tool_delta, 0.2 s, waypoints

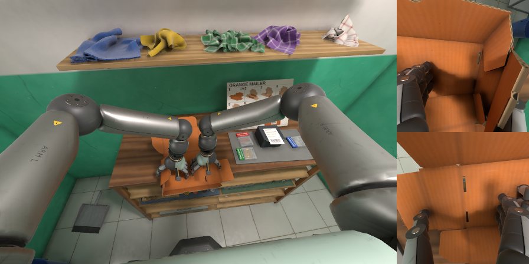R 37 690 365, 0 100 -1, -99 0 -13, 126, tips 0 -76 145, 23 74 146, 0 74 146, -23 74 146. L -128 672 327, -23 97 -5, -96 -23 -16, 118, tips 0 68 145, 23 -67 147, 0 -67 146, -23 -67 146. Base. Head -7 48. Camera 1507, 0 74 67, 100 0 0

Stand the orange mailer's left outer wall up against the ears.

R502499510502501499492t500506502i500497502m500498502r500497502 L499498507499500500498t500498501i500500500m500500500r500501501 B500500500
